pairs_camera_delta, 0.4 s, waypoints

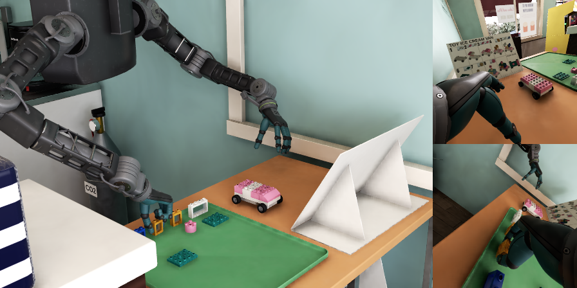R -164 227 1585, 4 94 34, 66 -28 69, 14, tips 15 27 124, 17 67 125, 6 44 70, -10 40 61. L 173 11 1906, -21 98 -4, -59 -10 80, 96, tips 15 12 123, 21 -106 124, 4 -106 125, -13 -107 122. Base. Camera 776, -3 -94 -34

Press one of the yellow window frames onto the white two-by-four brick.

R: position x=+2 y=-37 z=-11 rotation rx=+0.0 ry=-0.5 rz=-0.2 grip=-14 thumb thumb_x=+2 thumb_y=+27 thumb_z=-10 index index_x=+3 index_y=-28 index_z=-11 middle middle_x=+0 middle_y=+0 middle_z=-4 ring ring_x=+0 ring_y=+1 ring_z=-4 | L: position x=+0 y=+0 z=+0 rotation rx=+0.0 ry=+0.1 rz=+0.4 | base forward=+0 left=+0 turn_left=+0.0
